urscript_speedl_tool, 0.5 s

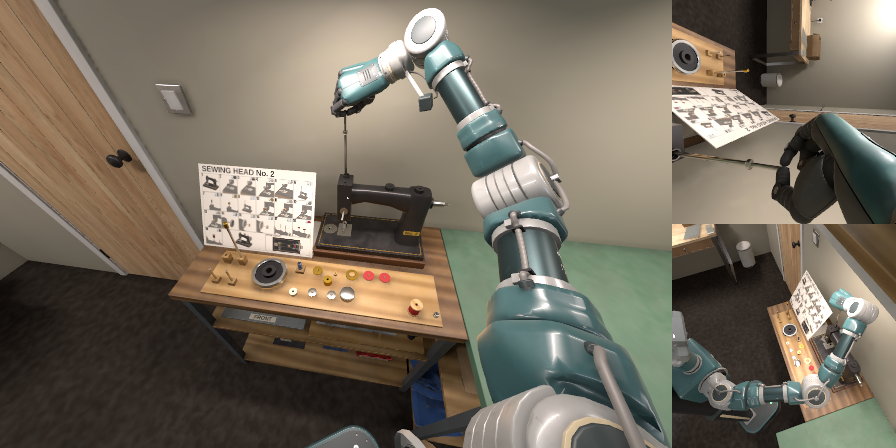R 19 193 600, -32 72 62, -90 -2 -44, 0, tips 17 37 107, 19 53 108, 7 45 65, -10 43 57, -22 41 52. Base. Head -21 44. Camera 653, 0 69 72, 100 0 0

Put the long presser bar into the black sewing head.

speedl(in_tool([0.022, -0.017, 0.025, 0.00, 0.00, 0.00]), a=5)
rq_move(255)
set_thumb([0.000, 0.000, 0.000])
set_index([0.000, 0.000, 0.000])
set_middle([0.000, 0.000, 0.000])
set_ring([0.000, 0.000, 0.000])
set_little([0.000, 0.000, 0.000])
set_base([0.000, 0.000, 0.000])
set_head([0.00, 0.00])
